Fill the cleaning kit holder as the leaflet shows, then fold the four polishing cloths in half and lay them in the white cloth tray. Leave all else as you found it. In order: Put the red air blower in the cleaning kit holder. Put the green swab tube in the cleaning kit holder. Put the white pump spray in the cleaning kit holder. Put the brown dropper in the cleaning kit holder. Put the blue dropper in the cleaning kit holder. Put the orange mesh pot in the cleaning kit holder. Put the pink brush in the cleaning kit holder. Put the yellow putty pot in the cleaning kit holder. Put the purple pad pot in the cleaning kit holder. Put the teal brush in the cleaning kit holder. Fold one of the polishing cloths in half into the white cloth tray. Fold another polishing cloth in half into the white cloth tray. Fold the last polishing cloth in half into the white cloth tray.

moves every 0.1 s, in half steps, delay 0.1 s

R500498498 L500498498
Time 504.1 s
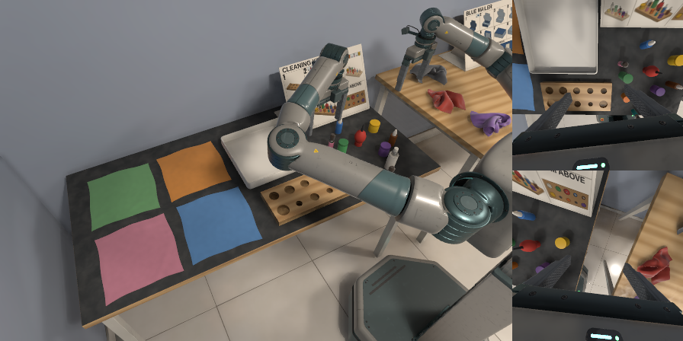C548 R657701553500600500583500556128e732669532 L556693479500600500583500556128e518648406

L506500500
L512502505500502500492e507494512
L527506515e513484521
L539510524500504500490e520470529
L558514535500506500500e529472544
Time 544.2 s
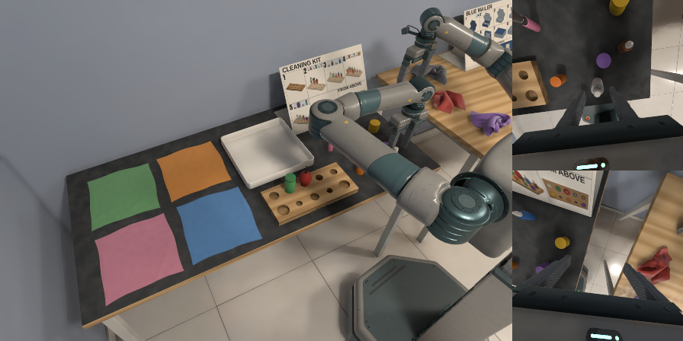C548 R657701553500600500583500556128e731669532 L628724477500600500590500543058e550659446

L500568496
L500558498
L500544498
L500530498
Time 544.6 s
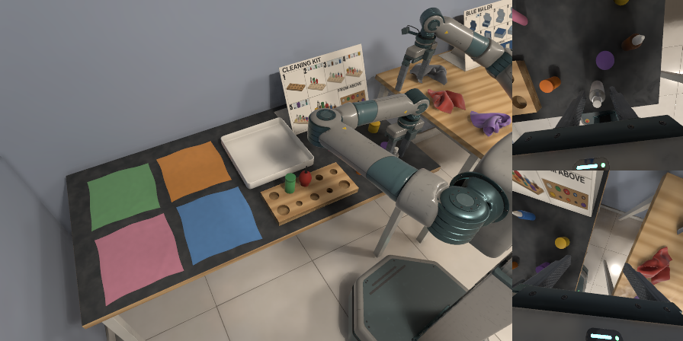C548 R657701553500600500583500556128e732669532 L628736477500600500590500543058e550667446

hold
hold
hold
hold
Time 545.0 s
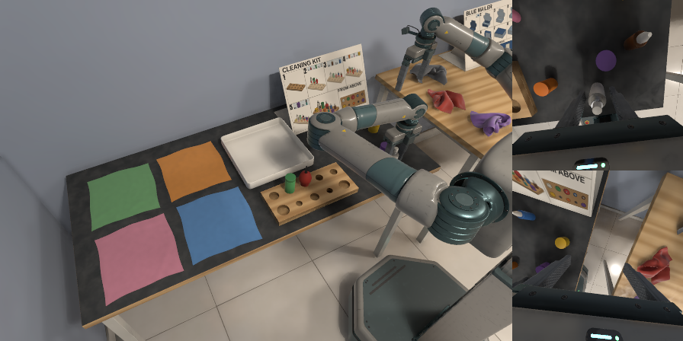C548 R657701553500600500583500556128e732669532 L628740477500600500590500543058e550669446

hold
hold
L498498496
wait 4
L500500498500500500496
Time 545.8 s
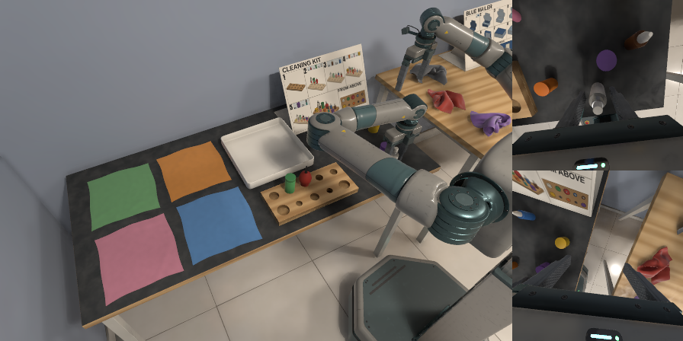C548 R657701553500600500583500556128e732669532 L628740477500600500590500543058e549669445

hold
L500500496500500500496
L500498496
L500498496500500500496
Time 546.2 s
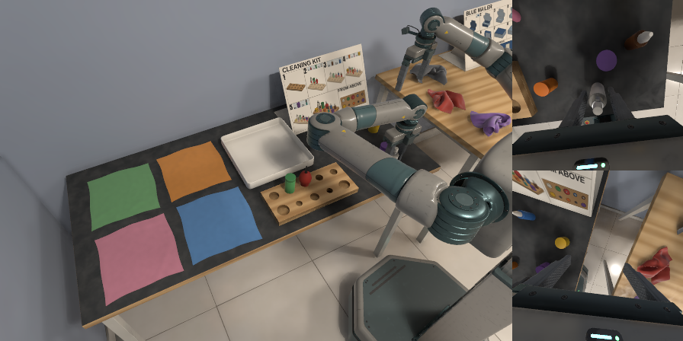C548 R657701553500600500583500556128e732669532 L628740477500600500590500543050e549669445

hold
L500498498500500500496
hold
L500498498500500500496
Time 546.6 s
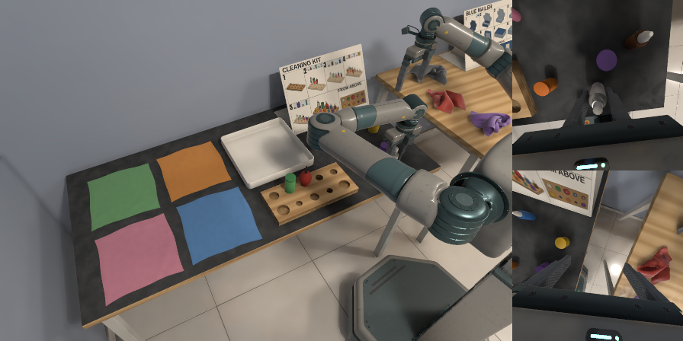C548 R657701553500600500583500556128e732669532 L628740477500600500590500543042e549669445

hold
L500498498500500500496
hold
L500498498502500500496
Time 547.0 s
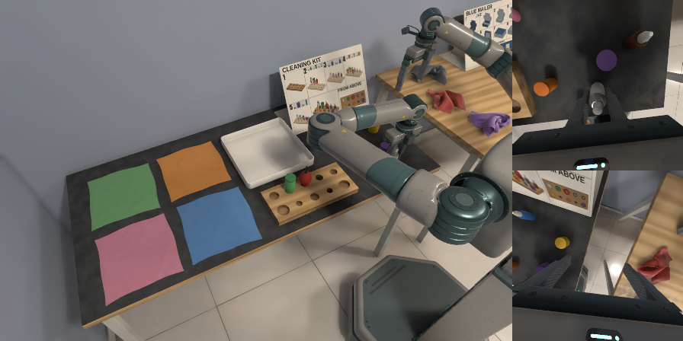C548 R657701553500600500583500556128e732669532 L628740477500600499590500543035e550669445

hold
hold
L500498498500500500500
hold
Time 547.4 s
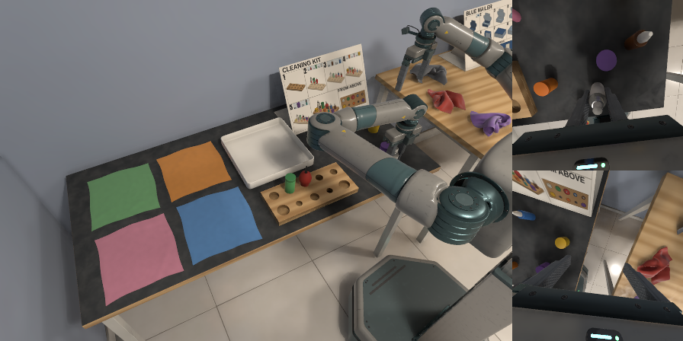C548 R657701553500600500583500556128e732669532 L628740477500600500590500543035e549669445

hold
hold
L500488496
L500476496
L498454496
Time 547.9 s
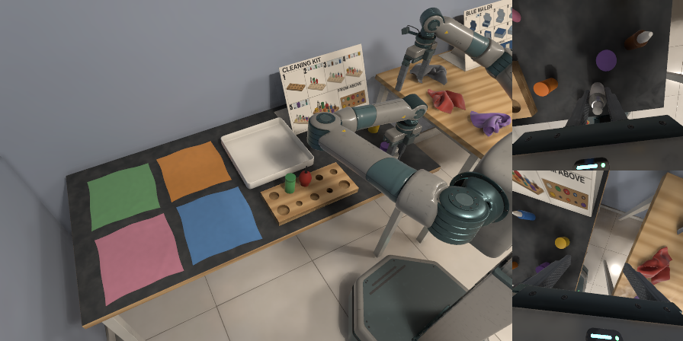C548 R657701553500600500583500556128e732669532 L628740477500600500590500543035e550669445

L498434498
L498412498
L500398498
L500388496
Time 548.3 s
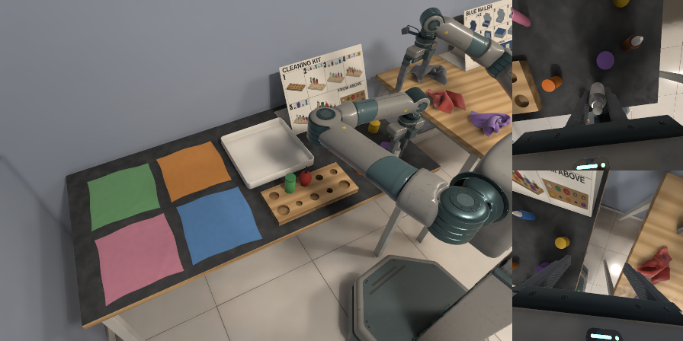C548 R657701553500600500583500556128e732669532 L628731477500600500590500543035e549664446

L500386496
L500392496
L500404496
L496426496
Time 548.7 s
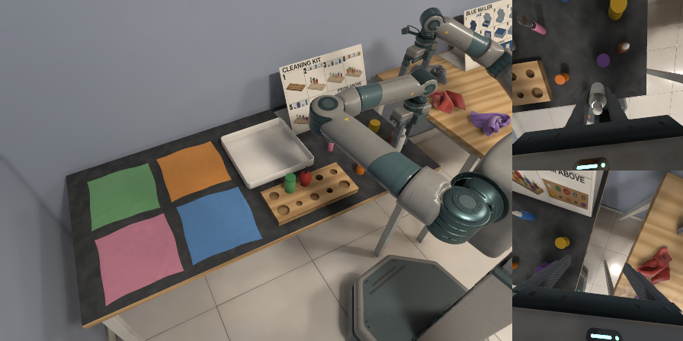C548 R657701553500600500583500556128e732669532 L628714477500600500590500543035e549652445

L492448494
L481470491e487478487
L471484488
L459492484
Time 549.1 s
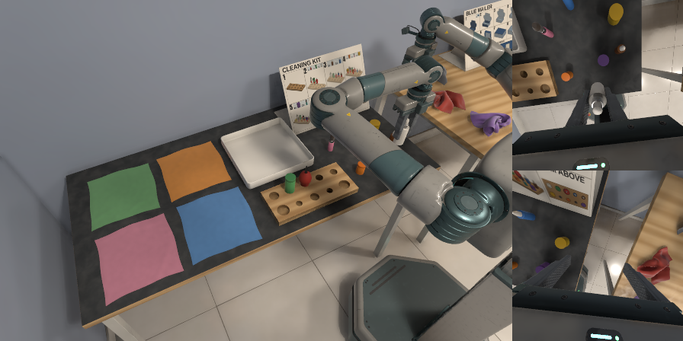C548 R657701553500600500583500556128e732669532 L627704476500600500590500543035e549646444

L447496479
L435498476
L424498472
L414498469
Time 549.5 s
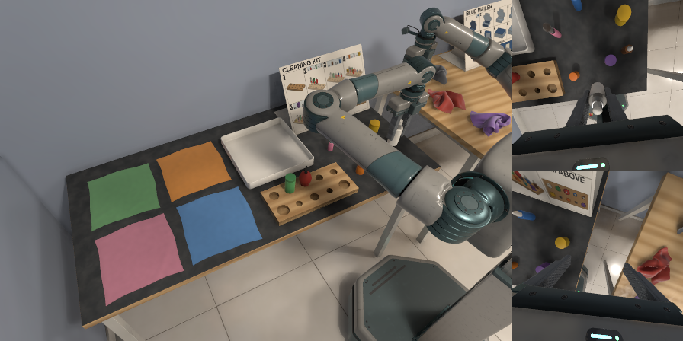C548 R657701553500600500583500556128e732669532 L620703474500600500590500543035e543646439

L406498467
L398498464
L390498460
L382498459
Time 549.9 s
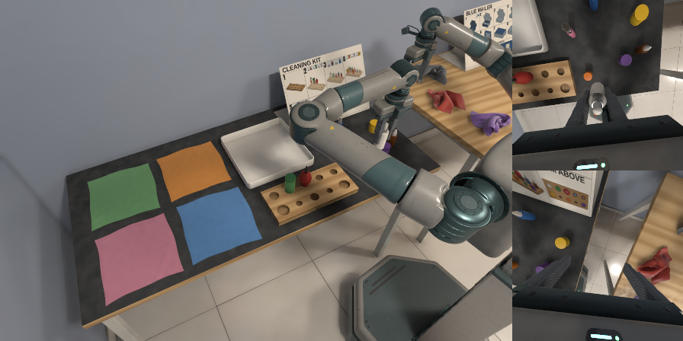C548 R657701553500600500583500556128e732669532 L603703469500600500590500543035e529648425

L375498457e428510392
L371500455
L367498453
L365498451
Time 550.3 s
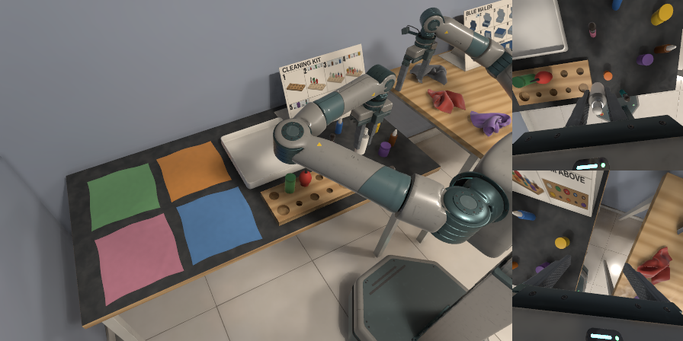C548 R657701553500600500583500556128e732669532 L586703463501600500590499543035e520650412

L363498452
L363498452
L365498453e466512386
L367498453e472508389
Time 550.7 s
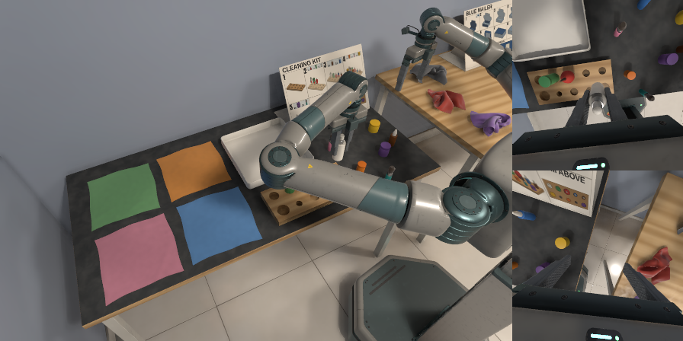C548 R657701553500600500583500556128e732669532 L565703456501600500590499543035e511653392

L371498455
L375498457
L380498459
L388498460
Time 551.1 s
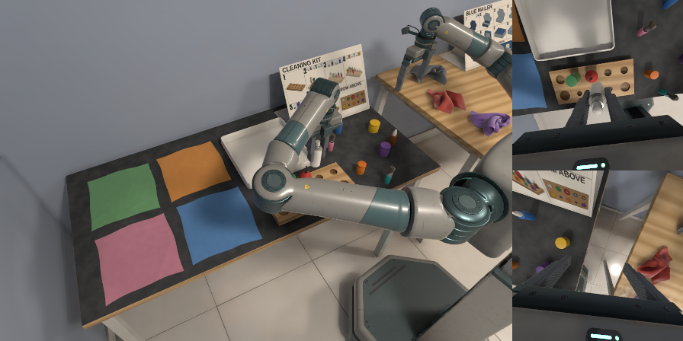C548 R657701553500600500583500556128e732669532 L544703450501600500590499543035e507654375

L394498462
L402498465
L410498469
L422498472
